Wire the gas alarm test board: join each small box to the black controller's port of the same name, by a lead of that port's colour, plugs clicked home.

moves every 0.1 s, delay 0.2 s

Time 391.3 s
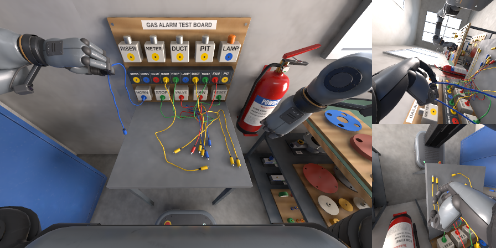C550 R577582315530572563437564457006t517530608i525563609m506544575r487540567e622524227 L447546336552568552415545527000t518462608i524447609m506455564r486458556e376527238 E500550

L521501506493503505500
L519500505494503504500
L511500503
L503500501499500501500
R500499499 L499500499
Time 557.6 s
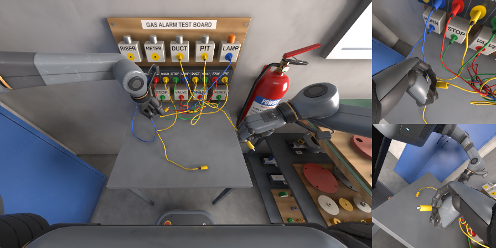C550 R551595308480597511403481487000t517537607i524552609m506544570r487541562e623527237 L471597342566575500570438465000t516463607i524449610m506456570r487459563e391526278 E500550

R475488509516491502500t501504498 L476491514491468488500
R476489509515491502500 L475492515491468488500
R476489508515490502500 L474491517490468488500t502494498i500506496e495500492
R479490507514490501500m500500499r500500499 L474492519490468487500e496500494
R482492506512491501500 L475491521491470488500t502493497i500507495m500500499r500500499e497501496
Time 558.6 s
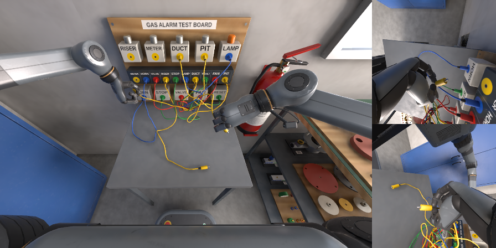C550 R529584317466583544413491451000t517538607i524552609m506544569r487541562e626546250 L445587366565554554526418551000t516462608i524449610m506456569r487459561e386529274 E500550

L494500521
L497500511t503489494i499511492m500500499r500499499
hold
Lt503488494i499512491m500500498r500500499
hold
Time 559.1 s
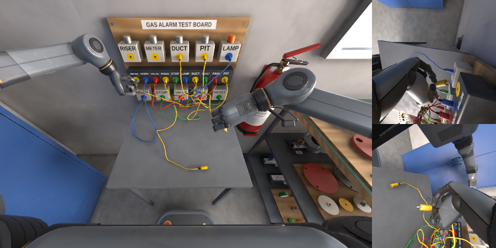C550 R528584317465582545414492449000t517537607i524552609m506544569r487541562e625546250 L441587375565554554526418551000t516462607i524449610m506456567r487458560e390531280 E500550

Lt504487493i499513490r500500498
hold
Lt505486492i499514489m500500499
hold
hold
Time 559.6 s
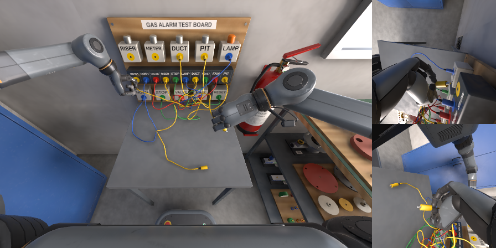C550 R528584317465582545414492449000t517537607i524552609m506544569r487541562e625546250 L441587375565554554526418550000t515462607i524449610m506456565r487458558e390531279 E500550

hold
L503502503500502501500t505485492i499515489m500499499r500499499
L506505506501504502500
L508506508501505503500
L507506508501505503500
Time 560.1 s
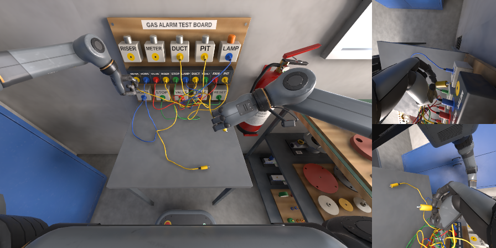C550 R528584317465582545414492449000t517537607i524552609m506544569r487541562e626546250 L443588376566554552529418549000t515462607i524449610m506455564r486457557e391531281 E500550

hold
L501501501
hold
hold
L499499500
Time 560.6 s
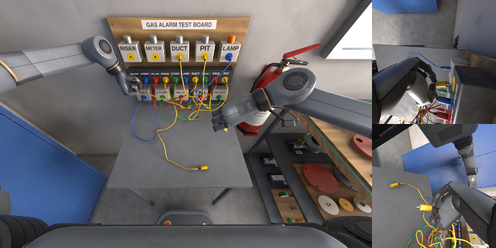C550 R528584317465582545414492449000t517537607i524552609m506544569r487541562e626546250 L445589378566556550533418547000t515461607i524449610m506455564r486457557e394532284 E500550

L499499501500499500500
L499499503
L499499505
L499499505
L499499504
L497498501501500500500
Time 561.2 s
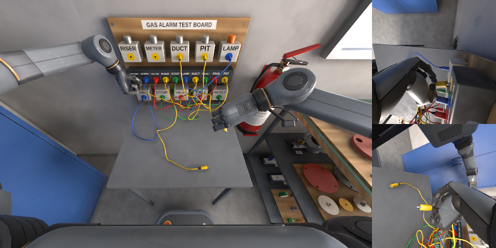C550 R528584317465582545414492449000t517537607i524552609m506544569r487541562e625546250 L444589380566556551533418547000t515461607i524449610m506455564r486457557e394532285 E500550

L495496500502499500500t505487493
L493495499503498500500t504490495i499512492
L492494499503498500500t504493496i499509494m500501501r500501501
L491493499503498501500t504496498i500506496m500501503r500501502
L491492499503499501500m500501504r500502504
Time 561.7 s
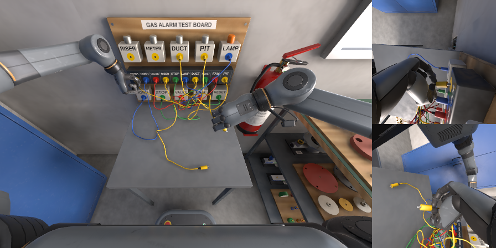C550 R528584317465582545414492449000t517537607i524552609m506544569r487541562e625546250 L442588380565554553532417546000t514461607i524449610m506455564r486457557e392532283 E500550

L490492500503499501500
L491493501503498501500
Lt505494497i500507495m500500502r500500501
hold
Lt505493496i500509494m500500501
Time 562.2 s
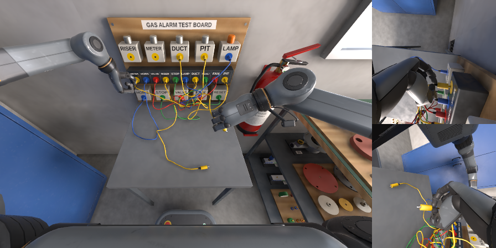C550 R528584317465582545414492449000t517537607i524552609m506544569r487541562e625546250 L439585379563553557532416543000t513461607i524449610m506456568r487459561e390530280 E500550

hold
Lt505492496i499510493m500500499r500500499
L499499503
L499500504t505490495i499511492m500500498
L499500507
L499499510501500500500
L499498511t506489494i499513491m500500499r500499499
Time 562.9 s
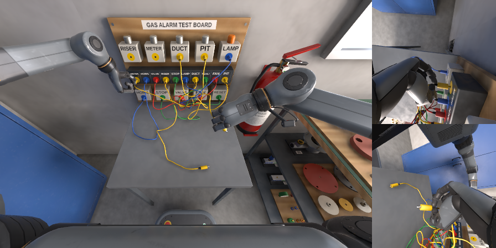C550 R528584317465582545414492449000t517537607i524552609m506544569r487541562e625546251 L439585379563553557532416543000t513461607i524449610m506456568r487459560e391530281 E500550

L499497511
L500497511
L502498510t506488494i499515490m500500499r500500499
L502498510
L502499510t506487493i499516489m500499498r500500498
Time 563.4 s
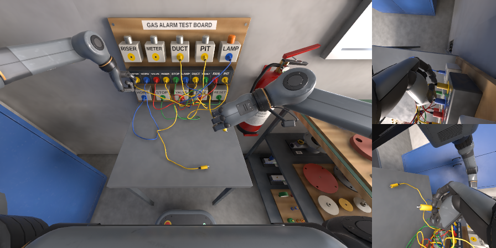C550 R528584317465582545414492449000t517537607i524552609m506544569r487541562e625546251 L438585381563553557533416543000t513460607i524448610m506456567r487458559e392531282 E500550

L501500507
L500500504t507486492i499517488r500499499
L500500502
L500500501
L500500500
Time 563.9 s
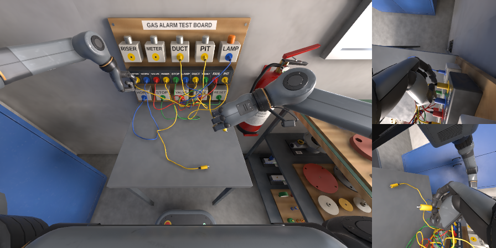C550 R528584317465582545414492449000t517538607i524552609m506544569r487541562e626546251 L439585381562553558532415543000t513460607i524448610m506455564r486458557e391531281 E500550

hold
hold
R497497502502499500500 Lt506486492i499516488m500500499r500500499
R493493504504498501500 L500500501t505492495i499509492m500501502r500501502
R489488506506497501500 Lt504503499i500497497m500500506r500501505
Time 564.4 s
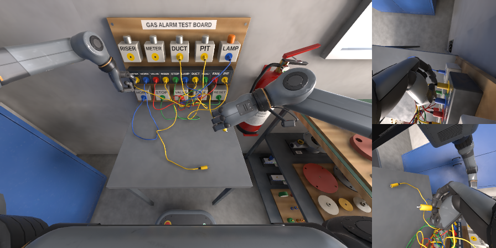C550 R528584317465582546415492449000t517538607i524552609m506544569r487541562e625547251 L438585380563553558532415542000t513460607i524448610m506455564r486457557e391531281 E500550

R484484508509496501500 L499499500t503509501i501490499m500502509r500503508
R474482514515491501500 L496497497t503510501i501489500m500501508r500502507
R464481520521486501500 L493496493t503509501i501491501m500500505r500501505
R460482524525483500500 L492494487t501504500i500496500
R460484525526481497500 L491492480t501501500i500499500e489492481
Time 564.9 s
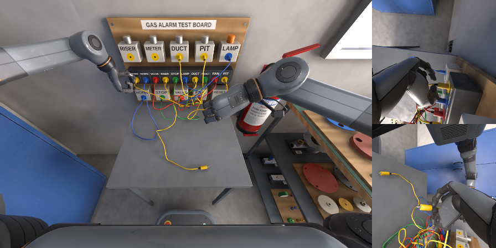C550 R515575325456569558423504436000t517538607i524552609m506544569r487541562e621553264 L437583379563552558532415542005t517469607i525438609m506457574r487460566e390530279 E500550

R462486525526479494500 L492489469499498500500t500499500i500501500e486489473
R463487524526478492500m500500501 L492489461498495500500
R465488525525478490500 L490492457495485500500
R466489526524478488500r500500501 L488494457493474501500
R468490525523479487500m500500501 L487497459492468500500
